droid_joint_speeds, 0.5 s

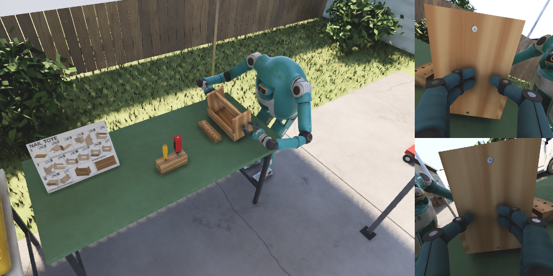R joints 27 44 4 96 129 -80 30, 437 -197 132, 4 100 -2, 95 -5 -31, 43, tips 0 -28 144, 12 31 145, -12 34 146. L joints 31 42 0 95 129 -79 31, 448 167 138, 0 -100 -1, -95 0 31, 26, tips 0 20 141, 12 -23 144, -12 -24 144. Torso joints 422. Base. Camera 1552 1174 1359, -44 -58 -68, -82 57 5

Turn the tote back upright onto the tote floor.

[-0.02, -0.14, 0.06, -0.08, -0.11, -0.12, -0.59, 0.62, 0.000, 0.000, 0.000, 0.000, 0.000, 0.000, 0.000, 0.000, 0.000, -0.04, -0.10, 0.03, -0.07, -0.09, -0.08, -0.62, 0.64, 0.000, 0.013, 0.000, 0.000, -0.020, 0.002, 0.000, -0.016, 0.001, 0.000, 0.000, 0.000, 0.000]
